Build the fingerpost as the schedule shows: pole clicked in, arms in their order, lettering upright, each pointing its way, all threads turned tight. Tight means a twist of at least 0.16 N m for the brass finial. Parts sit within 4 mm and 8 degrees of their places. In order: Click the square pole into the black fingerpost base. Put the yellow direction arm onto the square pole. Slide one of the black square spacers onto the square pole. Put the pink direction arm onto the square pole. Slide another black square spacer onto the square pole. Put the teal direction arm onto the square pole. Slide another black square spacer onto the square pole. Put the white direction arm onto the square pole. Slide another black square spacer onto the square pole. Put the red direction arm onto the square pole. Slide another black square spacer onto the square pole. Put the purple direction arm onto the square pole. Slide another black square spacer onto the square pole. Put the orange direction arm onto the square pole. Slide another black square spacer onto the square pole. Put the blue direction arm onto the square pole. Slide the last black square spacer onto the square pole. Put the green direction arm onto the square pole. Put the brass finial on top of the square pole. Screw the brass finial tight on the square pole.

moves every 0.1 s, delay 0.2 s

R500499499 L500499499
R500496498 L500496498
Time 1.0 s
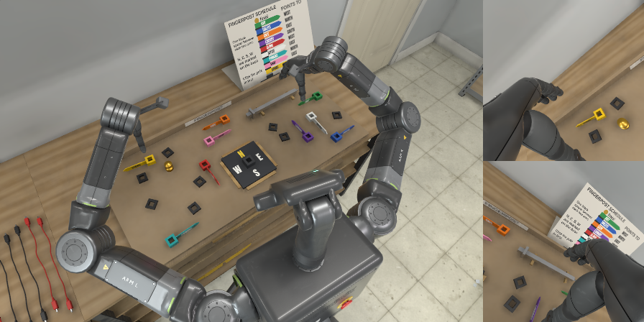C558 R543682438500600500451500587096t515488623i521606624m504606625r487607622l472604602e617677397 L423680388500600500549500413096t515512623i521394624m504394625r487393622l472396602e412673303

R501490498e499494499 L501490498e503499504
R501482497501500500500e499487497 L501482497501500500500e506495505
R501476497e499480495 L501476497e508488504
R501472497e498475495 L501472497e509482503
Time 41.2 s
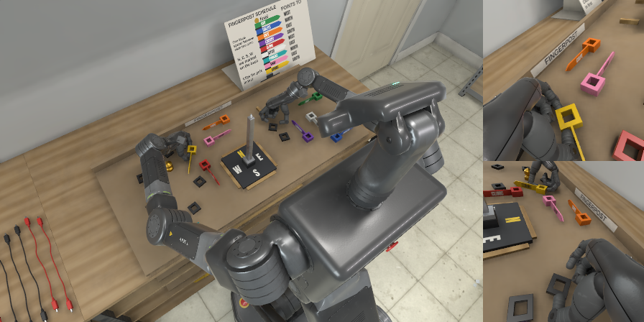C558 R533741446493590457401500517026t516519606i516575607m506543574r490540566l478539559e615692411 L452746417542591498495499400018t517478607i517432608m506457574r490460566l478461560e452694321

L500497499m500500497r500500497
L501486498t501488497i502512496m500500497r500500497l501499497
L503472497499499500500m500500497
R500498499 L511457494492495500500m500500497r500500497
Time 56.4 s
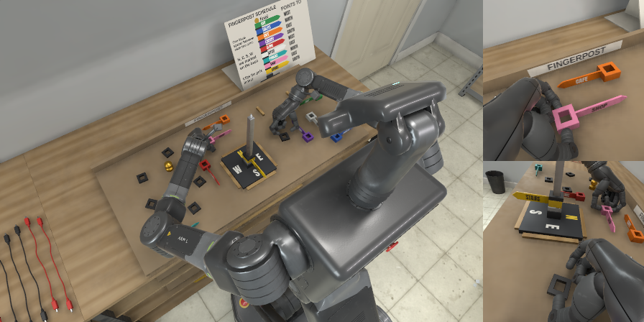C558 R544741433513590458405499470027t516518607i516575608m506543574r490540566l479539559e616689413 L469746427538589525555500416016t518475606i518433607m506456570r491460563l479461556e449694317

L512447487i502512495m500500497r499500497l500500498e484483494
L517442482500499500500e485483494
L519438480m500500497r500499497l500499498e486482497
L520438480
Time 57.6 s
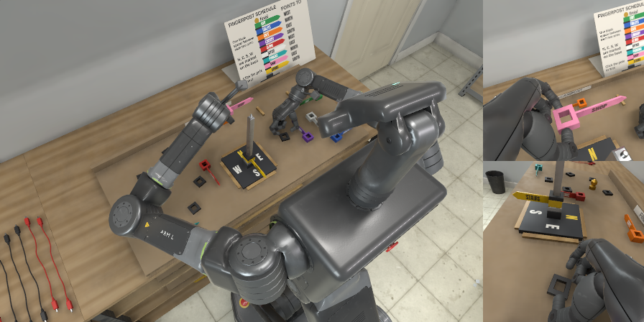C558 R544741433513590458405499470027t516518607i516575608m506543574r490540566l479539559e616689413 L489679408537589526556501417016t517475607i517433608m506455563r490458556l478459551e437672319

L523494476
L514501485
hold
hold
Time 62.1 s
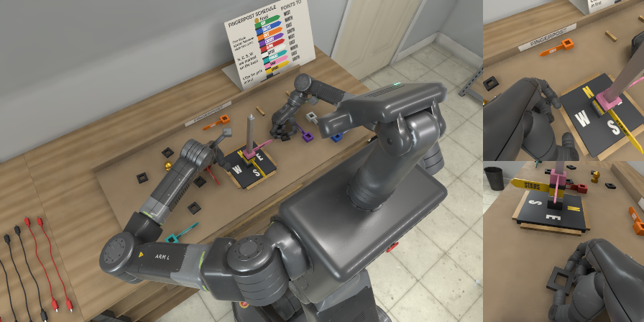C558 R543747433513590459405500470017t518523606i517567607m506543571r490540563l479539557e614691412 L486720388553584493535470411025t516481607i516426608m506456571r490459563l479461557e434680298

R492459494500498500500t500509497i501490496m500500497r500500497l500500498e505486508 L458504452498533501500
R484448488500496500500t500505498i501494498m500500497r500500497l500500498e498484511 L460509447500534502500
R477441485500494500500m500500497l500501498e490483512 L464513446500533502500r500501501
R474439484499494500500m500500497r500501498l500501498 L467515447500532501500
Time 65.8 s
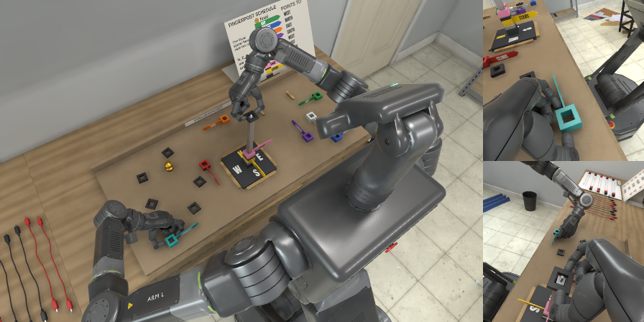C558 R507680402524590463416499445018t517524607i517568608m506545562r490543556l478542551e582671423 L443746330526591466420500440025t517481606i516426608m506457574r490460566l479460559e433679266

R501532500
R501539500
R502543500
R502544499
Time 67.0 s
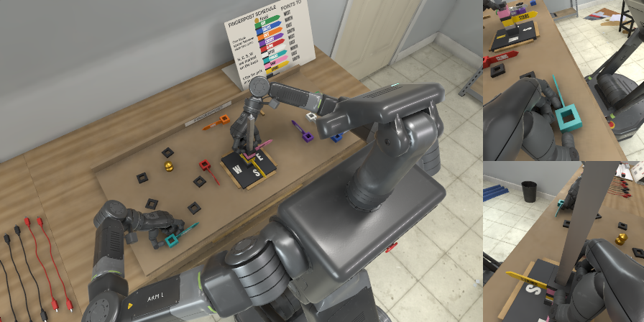C558 R507724402524590463416499445018t518524607i517568608m506545562r490543556l478542551e588689415 L443746330526591466420500440025t517481606i516426608m506457574r490460566l479460559e433679266

R502500500i501493497
hold
L501499500
Rt499504499
Rt499505498i501492497
Rt499507498i501491497
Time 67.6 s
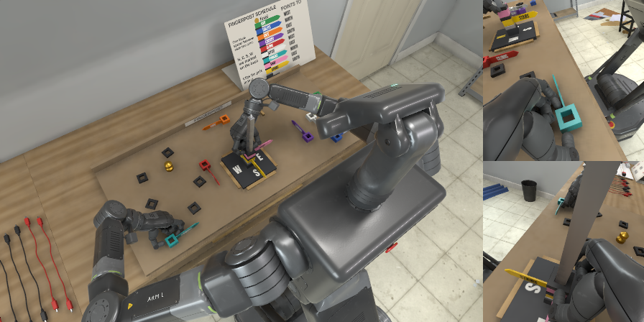C558 R507725402524590463416499445018t518524606i517568608m506545562r490543556l478542551e588690414 L443746330526591466420500440025t517481606i516426608m506457574r490460566l479460559e433679266

Rt500508497i502490496 L502499500
Rt500509497i502489495
Rt500510497i502487495
Rt500509497i502488495
Rt500510497i502487495
Rt500505499i501493498 L501499500t500496500i501505499
R501498499t500500499i500499500
Rt500499500i500501500 L501500500i500505500
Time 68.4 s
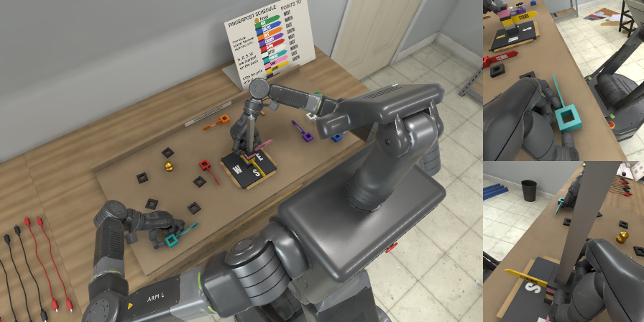C558 R507725402524590463416500445018t518524607i517568608m506545562r490543556l478542551e588690414 L443746330526591466420500440025t517481606i516426608m506457574r490460566l479460559e433679266

Rt500498500i500502500 Lt500498500i500505500
R499494504t500497500i500502500 Li500505500
R494486511t500497500i500503500 Lt501497500i501505500
R493482521500505501500t499496500i499504500 Lt500497499i500503498r500500499
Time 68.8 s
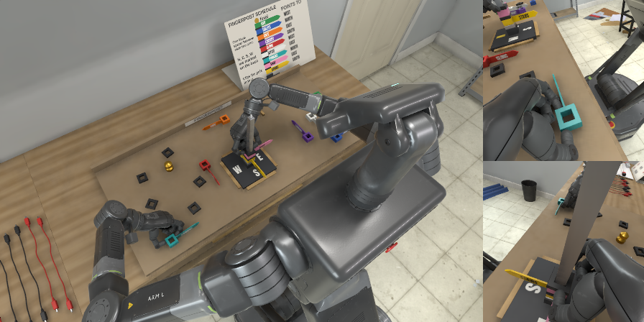C558 R507725402524590463416500445020t518523607i517570608m506545562r490543556l478542551e588690414 L443746330526591466420500440018t516477606i517431608m506457574r490460566l479460559e433679266

R497485530500514501500t499498500m500499505r500499502l500500502e506488508 Lt500493498i501506497m500500497r500500497l500500498
R509492534501523500500m500499506r500498506l500499504 Lt501489497i502510495
R524499529501531500500m500500506r500498504l501497505 Lt501490497m500500497r500500497l501500497
R533505522501536500500m500500506r500497504l501498505 L502492500t501489496i502513495m500500497r500500497
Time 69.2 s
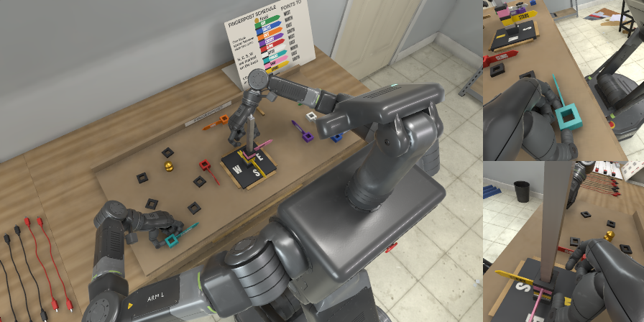C558 R504720409520590461412499452026t517519607i516574608m506545563r490543556l478542551e587686416 L443747330526591466420500440016t517476606i517433608m506457573r490460565l479460559e433679266

R536505519501538501500m500500505r500498504l500500503 L503480501m500500497r500500497l501499498
R535505518501538501500m500499505l500500503 L508467508495495506500t500489496m500500497r500500497l500500498
R535506518501537500500 L517460520485487516500
R535506519501537499500r500501502 L526456530479480521500m500500497r500499497l500500498
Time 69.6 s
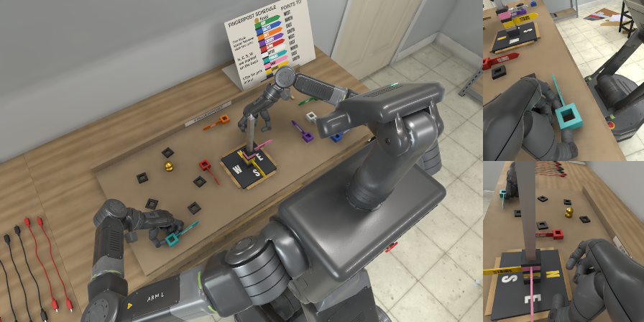C558 R515721420500591458400500499026t517519606i516574608m506544572r490539562l478539557e610688415 L443743330525591466420500440015t517475607i517433608m506457569r490460561l479460556e433677266

R535506519501537499500 L531454537480476519500e491491530
R534506518500537500500 L531454538485474512500
R533506517500537500500 L530453538493473505500m500499498r499499498l500499498
R532505517500538499500 L529453536498472501500
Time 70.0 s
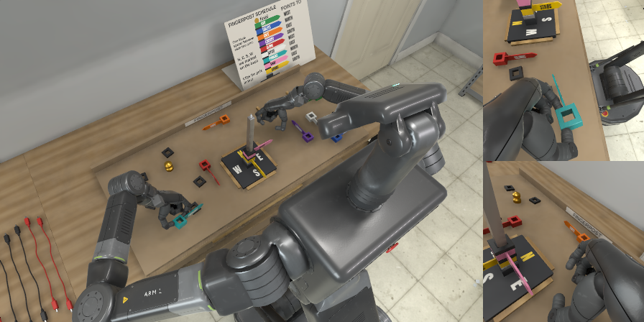C558 R528723428480591465413500549025t517519606i516574608m506543574r490540565l478539559e633685409 L452726340514585450440467427015t517475607i517433608m506457566r491459558l479460553e429673272

R532505516501538499500 L529453535500473500500
R532506517501538499500 L529453535500473500500m500499498r500498499l500499499
R532506517500538499500 L529454535500473499500
R532506518500538499500 L529454535500473499500
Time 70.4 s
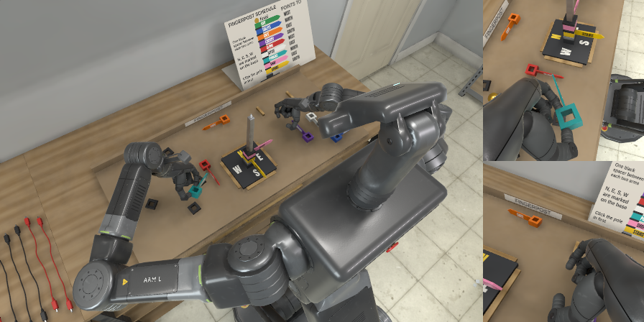C558 R541726436465592480450500586025t517519606i516574608m506543574r490540566l478539559e646682402 L465707356529583452473459413016t517475607i517433608m506456564r490459556l478459551e428670283

R532507518500538498500 L530453535500473499500
R531507518499538498500 L530454535500473500500
R530507517499538498500e488520495 L530455536500473500500
R530507517499538498500e484520496 L532461536508474503500
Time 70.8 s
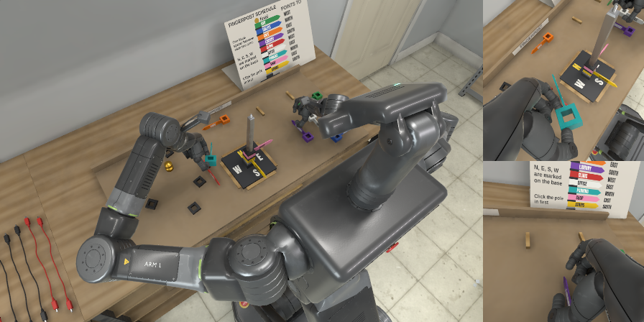C558 R554728443461592500500499600025t517519606i516574608m506543574r490540566l478539559e649686396 L477688371545583467507459409016t517475607i517433608m506455562r490457556l478458551e428666297

R530508517499539498500e480522498 L535470536522475509500
R528510516499538498500 L534482531528479513500
R524514513499536498500 L529494524525485512500
R517518509499531499500 L519501516516491508500
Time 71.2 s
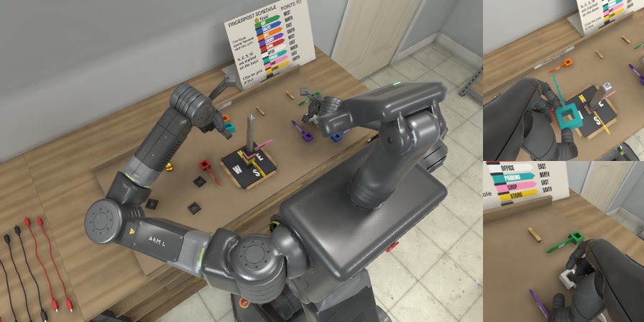C558 R566731452467592519551500586025t517519606i516574608m506543574r490540566l478539559e644693394 L491673387547588495542473413016t517475607i517433608m506455562r490457556l478458551e431659314

R508521504498525499500 L508502507
R502517501499517499500 L500501501502499501500
R499508499
R500502498500502499500
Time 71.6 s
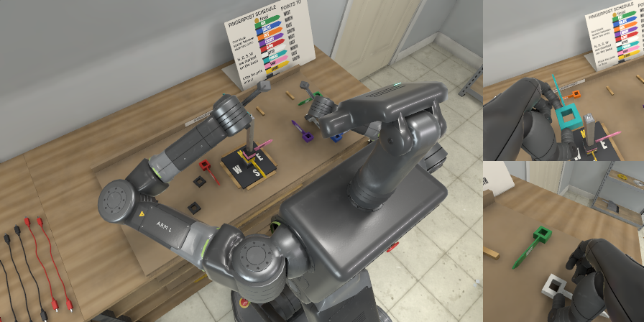C558 R575738457479593530582501557025t517519606i516574608m506543574r490540566l478539559e634702393 L499672396535591523556500417016t517475607i517433608m506455562r490457556l478458551e435659323

hold
L501499499
hold
hold
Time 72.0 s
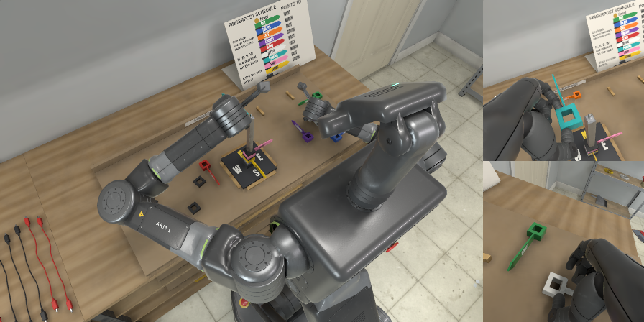C558 R575740457482593531586500551025t517519606i516574608m506543574r490540566l478539559e631704392 L498672396535591524556500417016t517475607i517433608m506455562r490457556l478458551e435659322

R498499499 L498499498
hold
hold
hold
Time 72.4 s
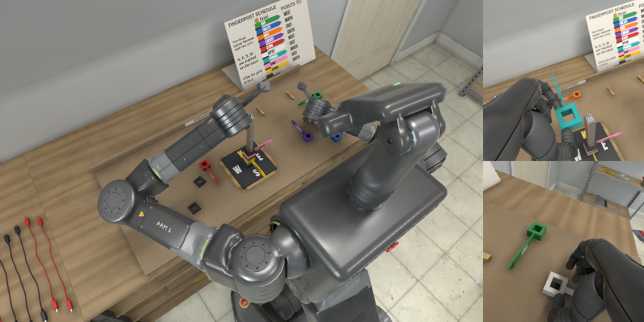C558 R574740457482593531586500551025t517519606i516574608m506543574r490540566l478539559e631704392 L498672396535591524556500417016t517475607i517433608m506455562r490457556l478458551e435659323

L507499504500501499500e503497506
L514500509
L517500511501501499500
L515500509
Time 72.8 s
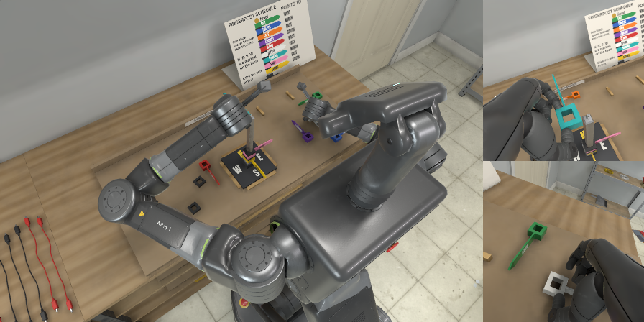C558 R574740456482593531586500551025t517519606i516574608m506543574r490540566l478539559e630704392 L500672397536591523556500417016t517475607i517433608m506455562r490457556l478458551e435659323

L509504505501500499500
R499498499 L504508501
R499498499 L500511499
L500511498
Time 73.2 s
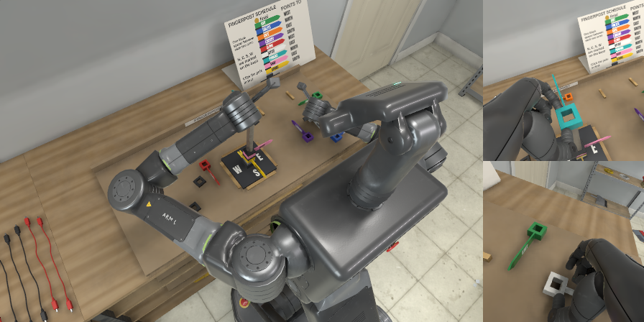C558 R575741457482593531586500551025t517519606i516574608m506543574r490540566l478539559e630704392 L505674401537590524555500417016t517475607i517433608m506455562r490457556l478458551e439659329

L500512498
L500513499
L499519499
L499527499
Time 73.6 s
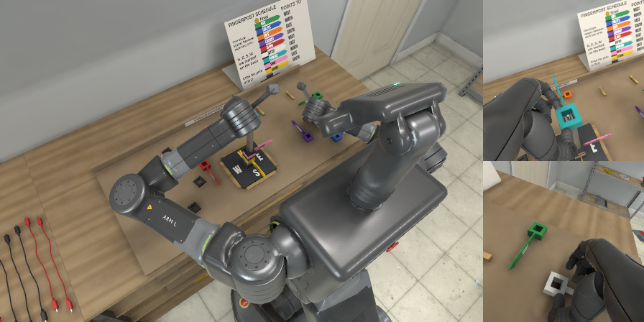C558 R574740457482593531586500551025t517519606i516574608m506543574r490540566l478539559e630704392 L506679401537590524555500417016t517475607i517433608m506455562r490457556l478458551e439662328

L500539498500501500500e500520489
L500547498e501524486
L499552499e502527485
L499553499e504528485
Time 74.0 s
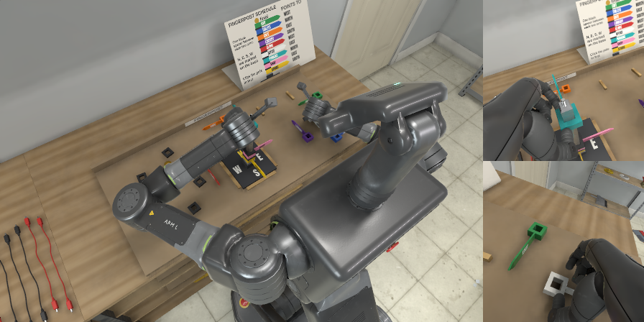C558 R574740457482593531586500551025t517519606i516574608m506543574r490540566l478539559e630704392 L506692401537590523554500416016t517475607i517433608m506455562r490457556l478458551e439669325

L500551499e505526485
L500546498e506523487
L499534498
L499522499
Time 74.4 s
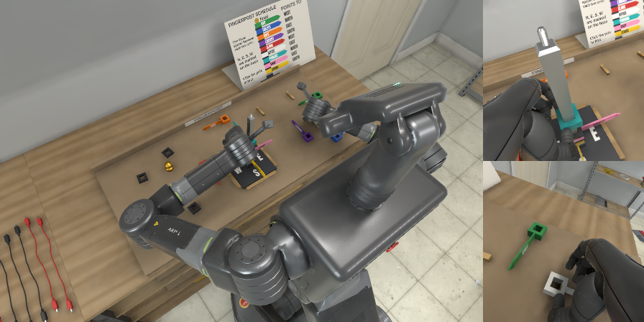C558 R574740457482593531586500551025t517519606i516574608m506543574r490540566l478539559e630704392 L506714401537590523554499416016t517475607i517433608m506455562r490457556l478458551e440680319

L500509499
L500502499t499489495
hold
hold
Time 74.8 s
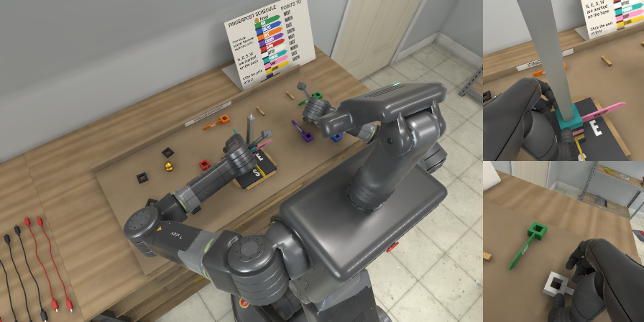C558 R574740457482593531586500551025t517519606i516574608m506543574r490540566l478539559e630704392 L506722401537590524554500416016t517475607i517433608m506455562r490457556l478458551e442685316

Lt500494498i502507497
Lt501500500i500501500
Lt500501500i500499500
L499497498t500502500i499498500
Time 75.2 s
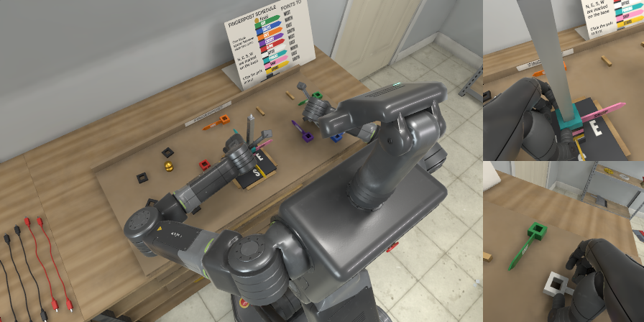C558 R574740457482593531586500551025t517519606i516574608m506543574r490540566l478539559e630704392 L506722401537590524555500416016t517475607i517433608m506455562r490457556l478458551e442685316

L493490495t500503500i500498500
L485484490t500503500i500498499
L472486483500499500500t498506500i499493499m500501504r500502504l500501503
L461493478500497500500t499504499i499494499m500502507e479485463
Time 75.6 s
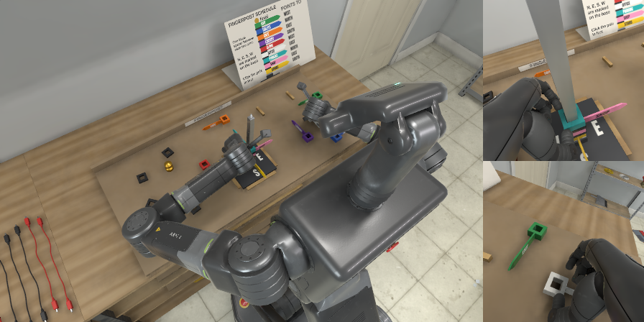C558 R574740457482593531586500551025t517519606i516574608m506543574r490540566l478539559e630704392 L504719400537590524555500416020t517478607i517430609m506455562r490457556l478458551e441684315

L452506477500495500500m500501508r500502507l501502506e480487455
L449519479500493500500i500499500m500501507l500501503e485492453
L448527480500492500500m500500505r500500504l500500503e491497455
L449529482500491500500r500500502l500500502e494497458
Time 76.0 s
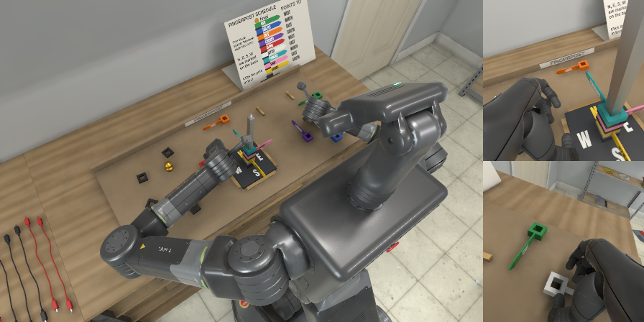C558 R574740457482593531586500551025t517519606i516574608m506543574r490540566l478539559e630704392 L488719392535590525559500419027t516482606i516424607m506457570r490459561l478460555e433679302

L454531483500492500500r500500502e497499465
L461532485500492500500m500500501r500500502e500501473
L474530490500494500500l501500501
L486525495501496500500
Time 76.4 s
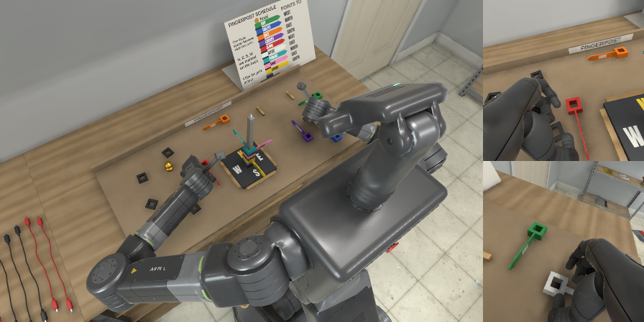C558 R574740456482593531586500551025t517519606i516574608m506543574r490540566l478539559e630704392 L468732385532590529568500426026t516482606i516424608m506457573r490459565l478460558e431678285

L495515498
L498505499l500501501
L500500500
hold
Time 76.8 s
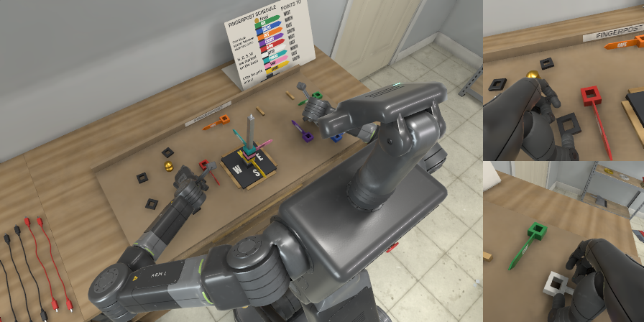C558 R574740457482593531586500551025t517519606i516574608m506543574r490540566l478539559e630704392 L462740383531590532571500430026t516482606i516424608m506457574r490459566l479460559e432680280

hold
hold
hold
L500499501
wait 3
L500505500
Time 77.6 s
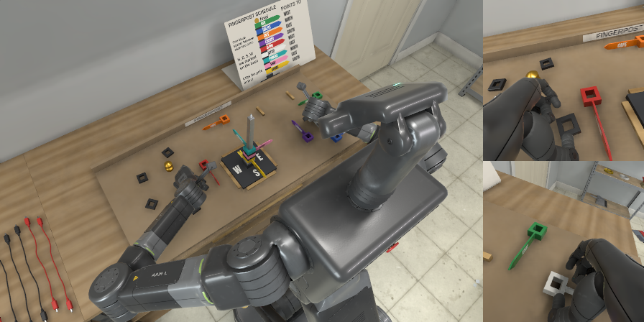C558 R574740456482593531586500551025t517519606i516574608m506543574r490540566l478539559e630704392 L462740383531590532571500430026t516482606i516424608m506457574r490459566l478461559e432681280

L501511499
L501514499
L501512500
L500509500
L500505500
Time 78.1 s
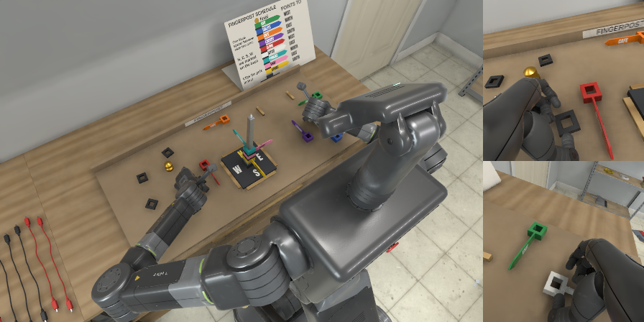C558 R574740456482593531586500551025t517519606i516574608m506543574r490540566l478539559e630704392 L462744383531590532571500430026t516482606i516424608m506457574r490459566l478461559e433682280

hold
hold
hold
L500500499t501496500i501505500
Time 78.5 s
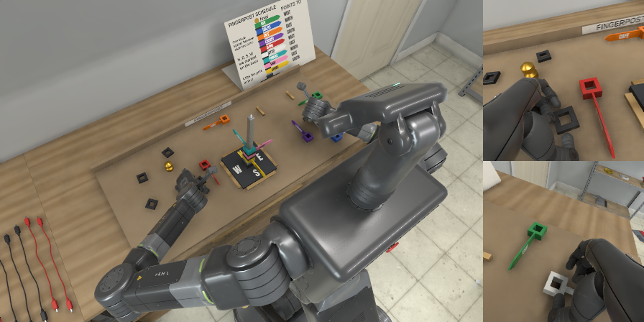C558 R574740456482593531586500551025t517519606i516574608m506543574r490540566l478539559e630704392 L462747383531590532571500430026t516482606i516424608m506457574r490459566l478461559e434684280

L500501499
Li500505500
Lt500497500i500505500
Li500505500
Li501505500
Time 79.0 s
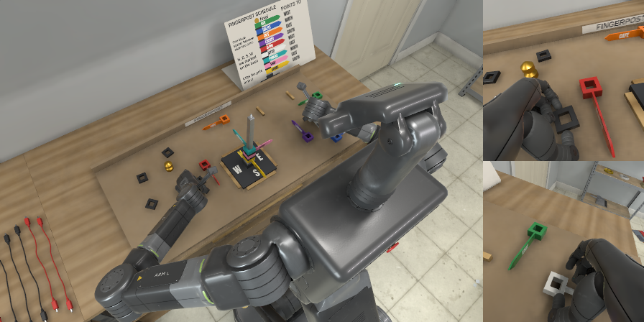C558 R574740456482593531586500551025t517519606i516574608m506543574r490540566l478539559e630704392 L462747383531590532571500430020t517479606i517429608m506457574r490459566l478461559e434684280

Lt499500500i500502499
Lt500495498i501506497m500500498r500500498l501499498
L500500500t500490497i502510495m500500497r500500497
L500498500t500491498i502509497m500500497l501500497
L500487500t500496499i501505498m500500497r500500497l500500498
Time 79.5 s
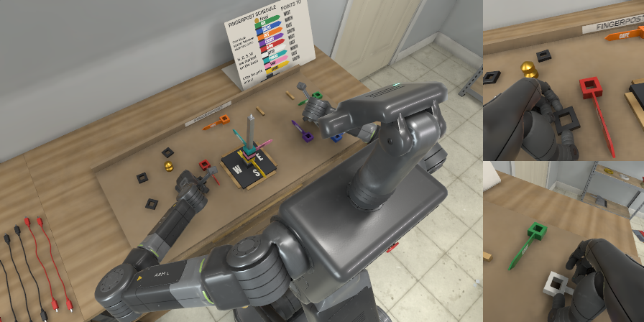C558 R574740456482593531586500551025t517519606i516574608m506543574r490540566l478539559e630704392 L462747383531590532571500430018t517478606i517432607m506457574r490459565l479461559e434684280

L501474501500501500500t499498499i500504499m500500497r500500497l500500498e493487502
L508459503500502500500m500500497l500500498e491482505
L515449505500503500500m500500497r500500497l501499498e491481509
L520441508500504500500t500498499i501505498m500500497l500499498e492481514
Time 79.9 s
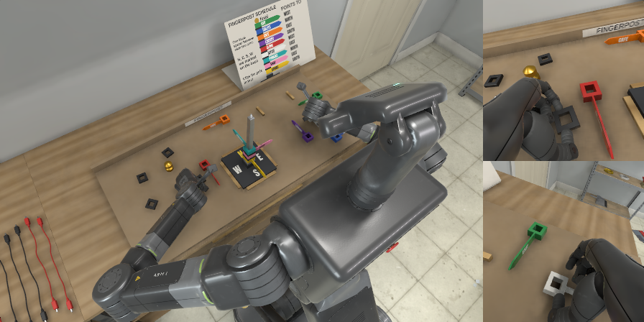C558 R574740456482593531586500551025t517519606i516574608m506543574r490540566l478539559e630704392 L462742383531590531571500430017t517476607i517432607m506457570r490459562l479460556e432682280

L522438509499504500500t500497498i501506497m500500497r500499497l500499498e492481519
L523438509499505500500t500495498i501507497m500500497l500500498e493480523
L523437509500505500500t500494498i501508497m500499498r500499498l500499498e494479525
L523438508500505500500t501493497i502510496m500499498e496477528
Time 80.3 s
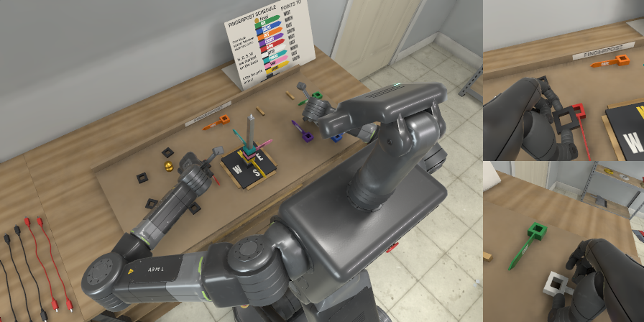C558 R574740456482593531586500551025t517519606i516574608m506543574r490540566l478539559e630704392 L470720386532590530568500427017t517476607i517432608m506457566r490459559l479459553e429674286

L523438508500505500500t501492497i502511496r499499499l500499499e498475531
L524438509500505500500t501493497i502509496m500499499r499499499e500473534
L526440510500505500500t500492497i501510496e503472538
L532447511500505500500i501511495r500499499
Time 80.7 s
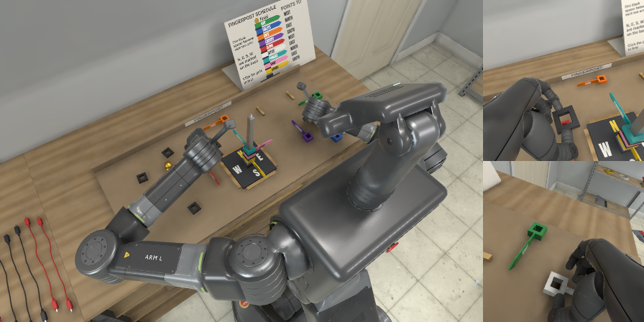C558 R574740457482593531586500551025t517519606i516574608m506543574r490540566l478539559e630704392 L479695389534590527563500422017t517476606i517432607m506456563r490458557l478458551e427665297

L536460513499504500500t500491497
L535478513500503500500
L530495510500502500500t501493497i502510496
L517502505t500496498i501506498
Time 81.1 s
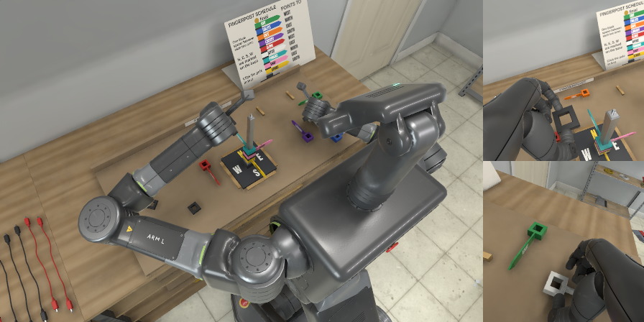C558 R574740457482593531586500551025t517519606i516574608m506543574r490540566l478539559e630705392 L492674394535590525558500418017t517476607i517432607m506455563r490457556l478458551e430655314

L506501501t500498498i501505498
hold
hold
hold
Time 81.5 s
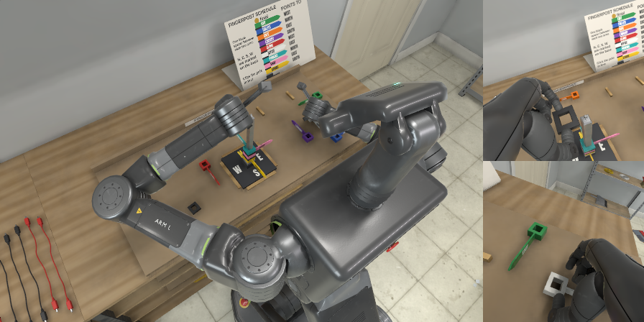C558 R574740457482593531586500551025t517519606i516574608m506543574r490540566l478539559e630704392 L500673397536590524556500417018t518476607i517432608m506455563r490457556l478458551e434654322

hold
hold
hold
L499499498
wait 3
